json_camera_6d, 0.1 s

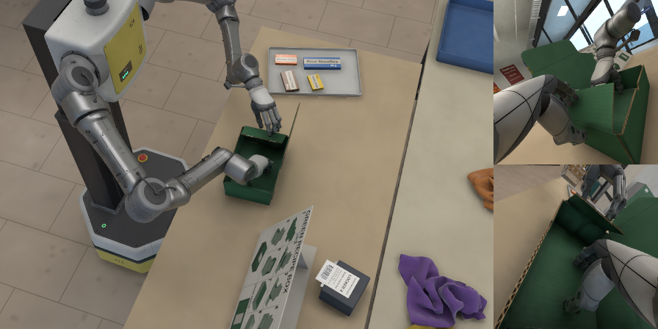R 32 47 2000, 5 56 83, 51 -72 46, 71, tips 11 5 134, 25 92 135, 7 93 135, -11 95 131. L 66 -129 2015, 17 88 45, -46 -33 82, 64, tips 12 -12 134, 26 -96 135, 6 -89 135, -11 -91 131. Base. Camera 1713, 1 -55 -83
{"right": {"position": [0.032, 0.047, 2.000], "rotation": [-0.858, -0.398, 0.326, 0.511, -0.725, 0.462], "gripper": 0.071, "thumb": [0.011, 0.005, 0.134], "index": [0.025, 0.092, 0.135], "middle": [0.007, 0.093, 0.135], "ring": [-0.011, 0.095, 0.131]}, "left": {"position": [0.066, -0.129, 2.015], "rotation": [-0.871, 0.345, -0.349, -0.461, -0.333, 0.822], "gripper": 0.064, "thumb": [0.012, -0.012, 0.134], "index": [0.026, -0.096, 0.135], "middle": [0.006, -0.089, 0.135], "ring": [-0.011, -0.091, 0.131]}, "base": [0.000, 0.000, 0.000]}

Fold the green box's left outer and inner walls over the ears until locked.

{"right": {"position": [0.030, 0.056, 2.011], "rotation": [-0.860, -0.397, 0.322, 0.508, -0.732, 0.454], "gripper": 0.068, "thumb": [0.011, 0.010, 0.133], "index": [0.025, 0.094, 0.135], "middle": [0.007, 0.092, 0.135], "ring": [-0.011, 0.095, 0.131]}, "left": {"position": [0.068, -0.126, 2.015], "rotation": [-0.896, 0.317, -0.310, -0.416, -0.361, 0.834], "gripper": 0.064, "thumb": [0.012, -0.012, 0.133], "index": [0.026, -0.093, 0.135], "middle": [0.006, -0.089, 0.135], "ring": [-0.011, -0.091, 0.131]}, "base": [0.000, 0.000, 0.000]}
